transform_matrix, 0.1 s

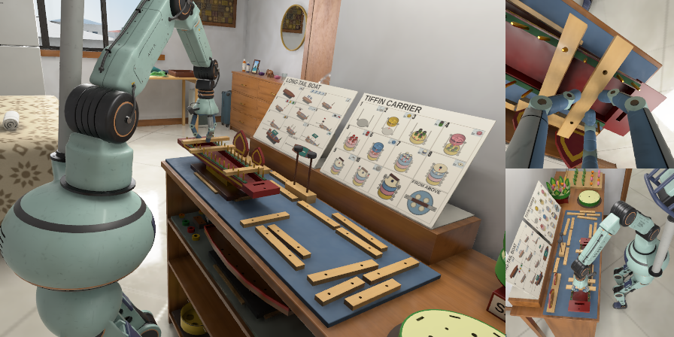R 388 359 134, 1 -1 -100, 0 100 -1, 30, tips 0 -24 147, 19 12 147, -19 12 147. Base. Camera -144 -860 501, 49 80 -34, 86 -50 7
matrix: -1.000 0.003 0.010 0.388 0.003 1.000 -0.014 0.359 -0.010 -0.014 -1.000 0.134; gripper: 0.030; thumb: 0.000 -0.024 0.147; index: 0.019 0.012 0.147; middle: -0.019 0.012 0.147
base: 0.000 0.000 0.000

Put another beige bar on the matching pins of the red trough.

matrix: -1.000 0.003 0.010 0.388 0.003 1.000 -0.014 0.359 -0.011 -0.014 -1.000 0.121; gripper: 0.015; thumb: 0.000 -0.013 0.143; index: 0.016 0.005 0.145; middle: -0.017 0.006 0.145
